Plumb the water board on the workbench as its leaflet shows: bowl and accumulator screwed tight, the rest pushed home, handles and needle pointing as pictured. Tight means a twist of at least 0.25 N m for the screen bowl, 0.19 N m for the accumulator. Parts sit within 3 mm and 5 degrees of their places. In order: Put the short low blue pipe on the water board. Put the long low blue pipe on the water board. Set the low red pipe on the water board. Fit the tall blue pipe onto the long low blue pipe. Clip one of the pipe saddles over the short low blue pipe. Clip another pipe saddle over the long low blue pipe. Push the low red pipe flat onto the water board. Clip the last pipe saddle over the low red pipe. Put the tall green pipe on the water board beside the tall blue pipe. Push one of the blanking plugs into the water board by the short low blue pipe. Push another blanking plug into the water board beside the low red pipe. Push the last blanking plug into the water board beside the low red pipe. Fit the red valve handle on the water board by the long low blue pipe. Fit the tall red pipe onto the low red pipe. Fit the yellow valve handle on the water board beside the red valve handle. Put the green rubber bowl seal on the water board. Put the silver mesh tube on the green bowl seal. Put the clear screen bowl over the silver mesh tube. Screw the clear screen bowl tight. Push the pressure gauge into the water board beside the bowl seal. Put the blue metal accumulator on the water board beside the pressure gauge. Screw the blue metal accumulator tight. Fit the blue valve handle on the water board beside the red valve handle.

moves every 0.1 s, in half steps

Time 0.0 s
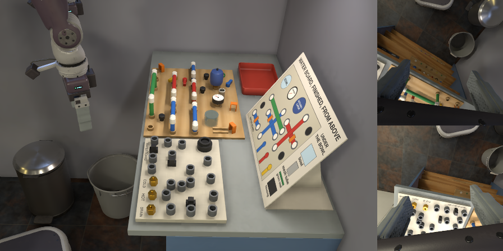C539 R443646436500600500460500592094e417525428 L420635517501600500459500591094e380522508

R498498500 L498498500
B502500498
B509499494
B518497489
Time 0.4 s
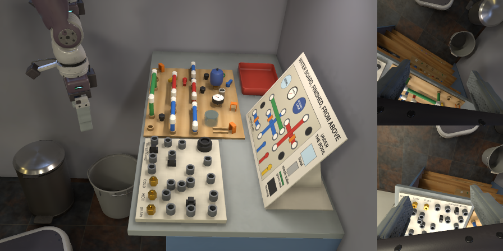C539 R444646435500600500461500592094e418525428 L422635516501600500461501592094e382522509

B527495484
B536494478
B544493473
B550491469
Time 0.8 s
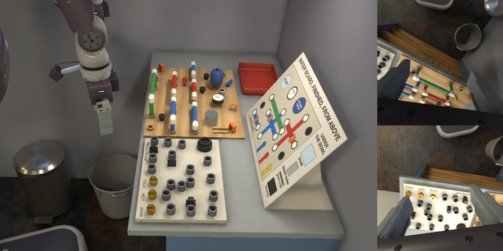C539 R460646432500600500467500594094e431525427 L443635515501600500467500594094e400522510

B555490466
B559489463
B562489461
B563488460
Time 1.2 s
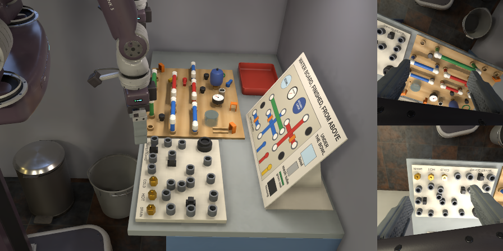C539 R483646425500600500478500598094e452525422 L476635509501600500478500597094e430522508

B563488460
B561489462
B559490464
B555490466
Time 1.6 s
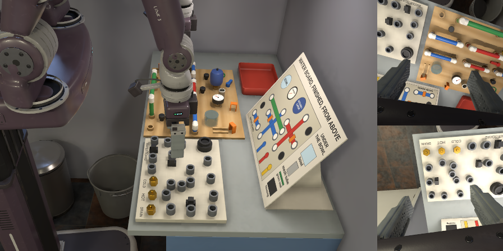C539 R503646416500600500488500599094e474525416 L504635500500600500487500599094e462522504

B550491468
B542493473
B535494478
B527495483
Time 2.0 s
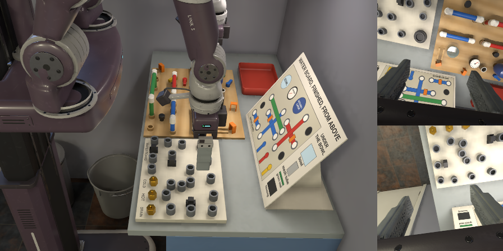C539 R519646406500600500497500600094e489525409 L528635490500600500496500600094e485521498

B518497489
B509499495
hold
hold
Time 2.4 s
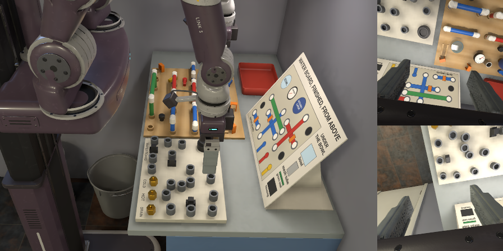C539 R521646404500600500498500600094e493524407 L531635488500600500498500600094e490521496

hold
hold
hold
R500500480 L498510520500510500460
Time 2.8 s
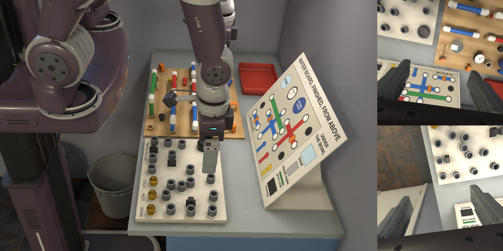C539 R521646405500600500498500600094e494525407 L531635488500600500498500600094e491522496

R494498456 L491522546500522500460
R485498434 L485534572500534500460
R477498418 L483544590500542500470
R461498410 L485550602500550500500
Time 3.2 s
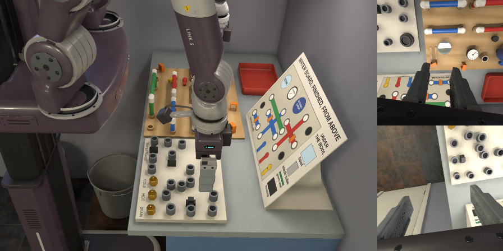C539 R519646392500600500498500600094e492525399 L529642502500600499521501598034e495525503

R445498407 L485556610502554500500
R427498415 L483558614502556500500
R415498427 L483556614502554498500
R403498441 L483556616502554498500
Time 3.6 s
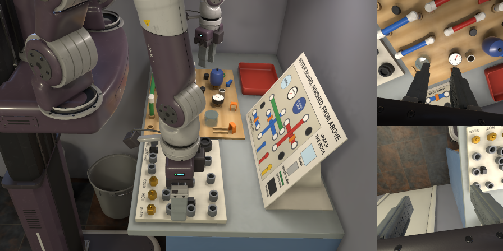C539 R506646374501600501498499600094e484523387 L526655525500600499557501582034e501533519

R395498453 L483558616502554498500
R390498463 L483558616502556500500
R388500471 L485558616502556500500
R388500477 L485558614502556498500
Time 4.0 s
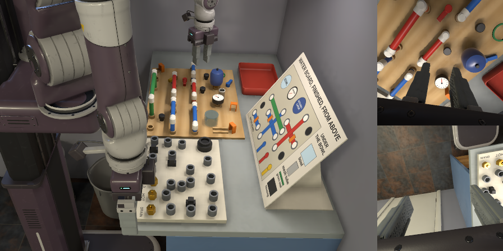C539 R483646366501600500498500600094e472521380 L523667550499600499585501553034e502545538

R386498483e430496489 L485558614502554498500e497536546
R398498489e432498503 L485558608502552498500e489564576
R412498493 L485560604502548498500
R434498497 L487554584502540498500
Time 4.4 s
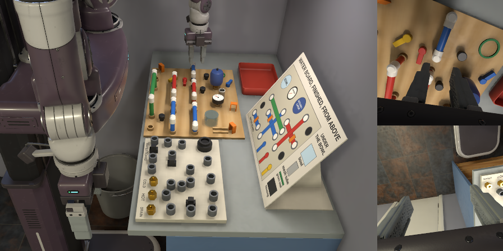C539 R461646363501600500498500600094e458521378 L519682575500600499599500514034e500559555

R454500497 L491542562504530500500
R476500496 L496524538504518500500
L498512520502510500500
L498504508502504498500
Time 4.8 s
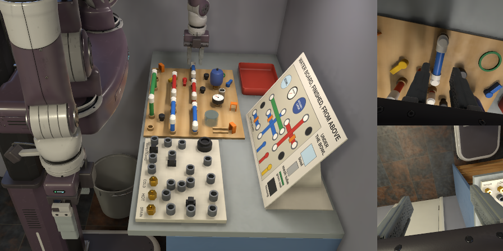C539 R457646363500600500498500600094e455521378 L519687582500600499600500501034e498567560

hold
hold
hold
R498500500
L500498498
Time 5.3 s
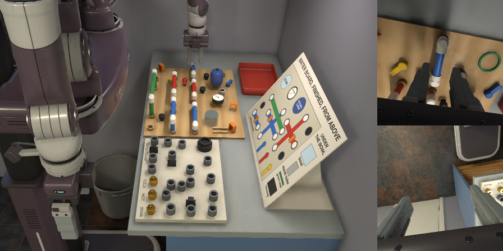C539 R457646363500600500498500600094e455521378 L518687582500600500600500501034e498567560

L500496498
hold
hold
hold
L496506500
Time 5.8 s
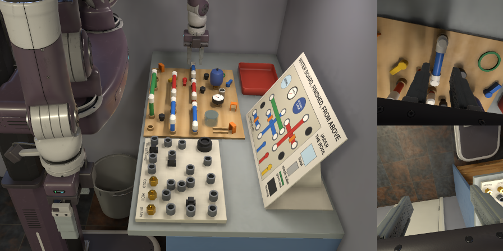C539 R457646363500600500498500600094e455521378 L519687582500600500600500501034e498567560

L492516502
L492526500
L496532500
L500526500
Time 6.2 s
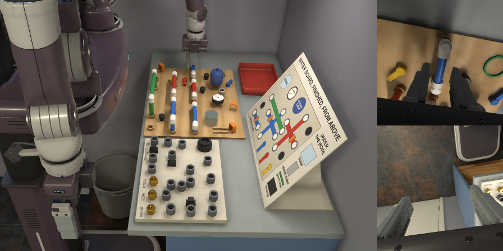C539 R457646363500600500498500600094e455521378 L518692582500600500600500501034e498571561

L500518500
L500510500
hold
L498500498
hold
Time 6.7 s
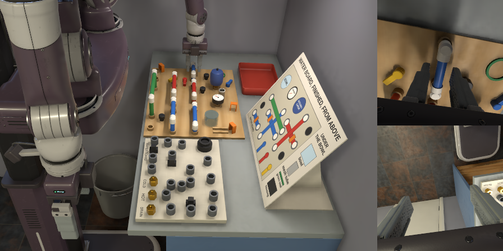C539 R457646363500600500498500600094e455521378 L518695582500600500600500501034e499574562

hold
hold
L500498500500500500466
hold
hold
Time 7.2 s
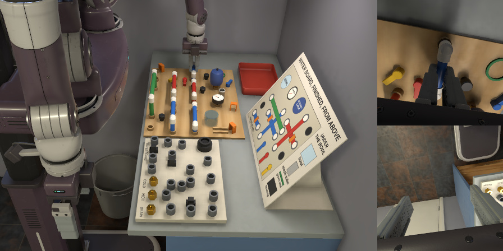C539 R457646363500600500498500600094e455521378 L518695582500600500600500501014e499574562

hold
L498486498
L498462500
L494442484
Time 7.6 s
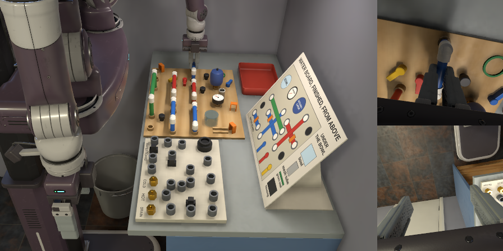C539 R457646363500600500498500600094e455521378 L518692582500600500600500501014e498571561

L488430458
L479434426
L471450398
L467462382498502502500
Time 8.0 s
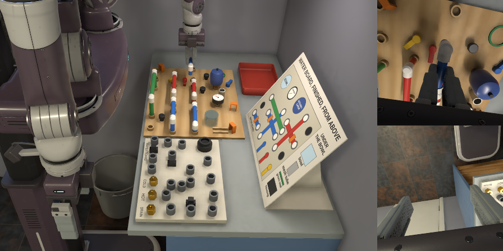C539 R457646363500600500498500600094e455521378 L513678565501600501600499501014e498555553

L465468376
L465474376
L463482376
L463488376
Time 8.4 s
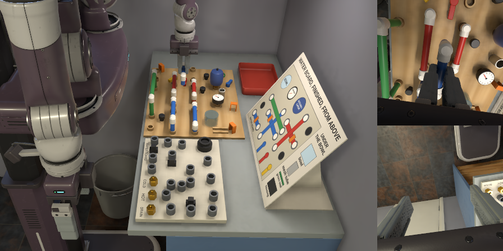C539 R457646363500600500498500600094e455521378 L506673539500600501600500501014e502547539

L463494374
L463498374
L463500374
L461500374
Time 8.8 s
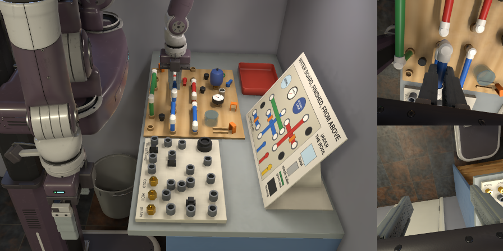C539 R457646363500600500498500600094e455521378 L500673512500600501600500501014e508547516

L461500376
L461504376
L463512378498500500500
L465526384
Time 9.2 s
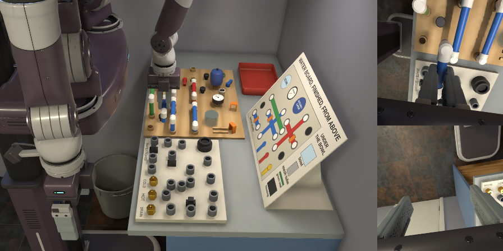C539 R457646363500600500498500600094e455521378 L492675485501600502600499501014e506549483

L469542390
L473548408
L479542428
L485530454
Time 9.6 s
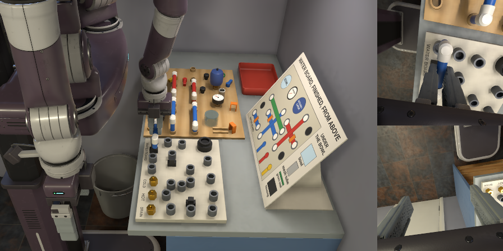C539 R457646362500600500498500600094e455521378 L488683468501600501600499501014e497558459

L490518474
L496508488
hold
hold
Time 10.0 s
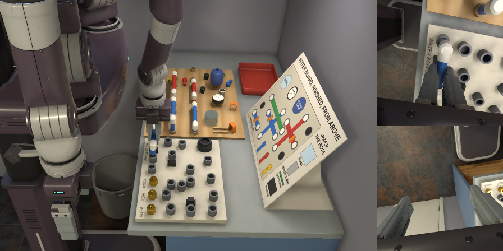C539 R457646363500600500498500600094e455521378 L487686464500600500600500501014e495560456

hold
hold
hold
L498500504
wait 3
L500502502
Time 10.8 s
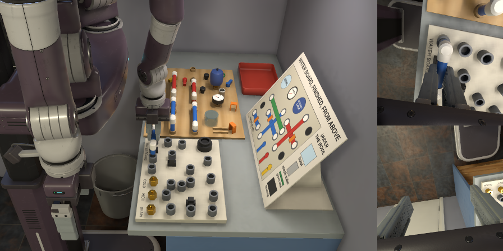C539 R457646363500600500498500600094e455521378 L487686464500600500600500501014e495560456

L498506500
L498510500
L498510500
L498510502
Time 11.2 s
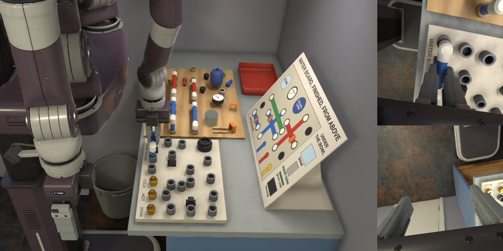C539 R457646363500600500498500600094e455521378 L486687464500600500600500501014e496562455

L500510502
L500510502
L498510502
L498510502
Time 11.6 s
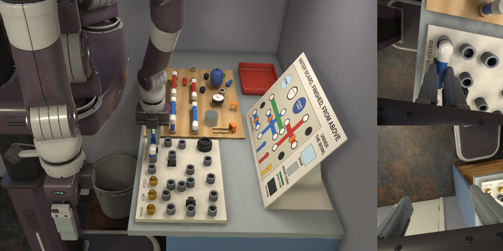C539 R457646363500600500498500600094e455521378 L486690464500600500600500501014e496565455

L500510502
L500510502
L500510502
L498506502
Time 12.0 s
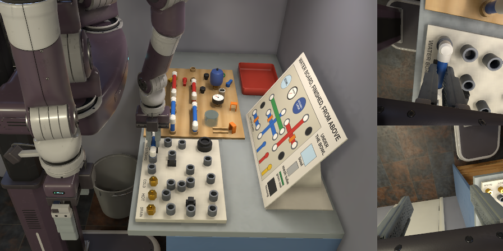C539 R457646363500600500498500600094e455521378 L486692464500600500600500501014e497567454

hold
hold
L500500502500500500500
hold
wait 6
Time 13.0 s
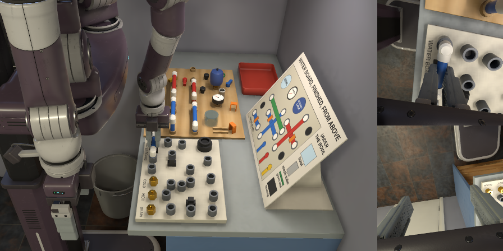C539 R457646363500600500498500600094e455521378 L486692464501600499600499501014e497567454

L500500502500500500521
hold
hold
hold
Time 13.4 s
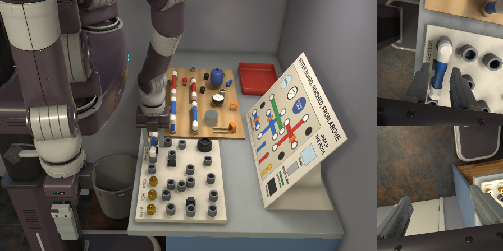C539 R457646363500600500498500600094e455521378 L487692464501600500600500501035e497567454

L498494502
L498478502
L502460506502500500500
L518450524
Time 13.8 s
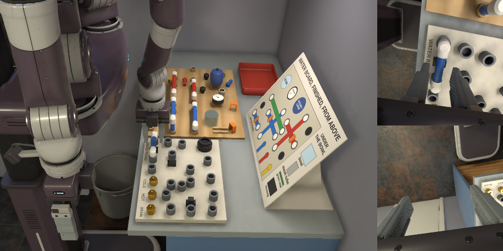C539 R457646363500600500498500600094e455521378 L487688464501600500600499501035e496563455

L533450546
L555466571
L571484591
L577496599500498500500
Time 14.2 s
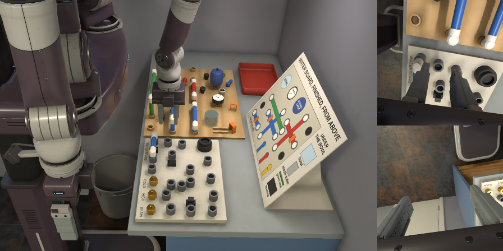C539 R457646363500600500498500600094e455521378 L499680481500600500600500501035e506555474

L577500599
L573510597502500500500
L565518589
L553524571
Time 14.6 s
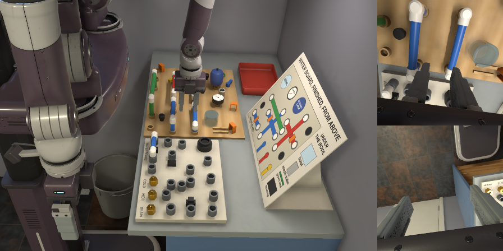C539 R457646363500600500498500600094e455521378 L514683500499600500600501501035e514556498

L541526552
L526520532
L512512518
L504504508
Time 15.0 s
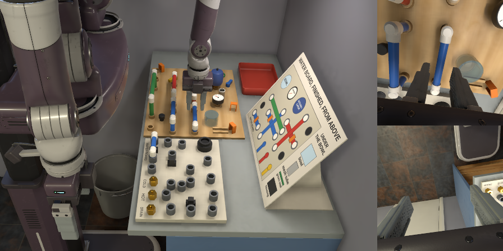C539 R457646363500600500498500600094e455521378 L519687506499600500600501501035e517560506

hold
hold
L498500500
hold
hold
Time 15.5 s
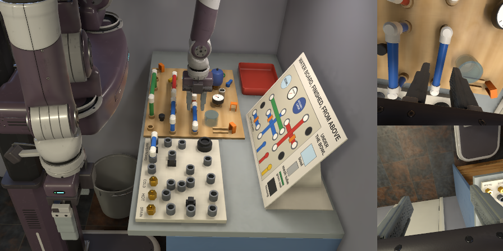C539 R457646363500600500498500600094e455521378 L519687506500600500600500501035e517560506

L498506500
L496516500
L498524500
L498530500
